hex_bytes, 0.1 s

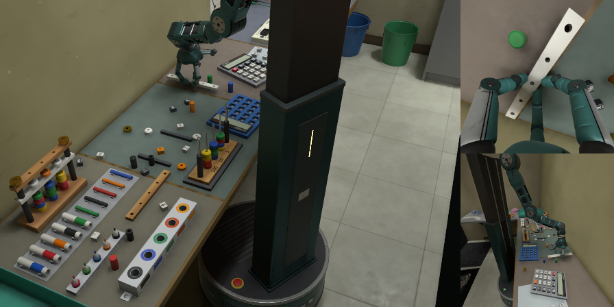R -149 974 1635, 1 100 0, -42 0 -91, 24, tips 0 -27 152, 14 8 149, -14 8 149. Base. Camera 1008, 0 63 77, 100 0 0

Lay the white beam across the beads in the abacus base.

8578747158027FA790F12800800800800800800800800800800800800
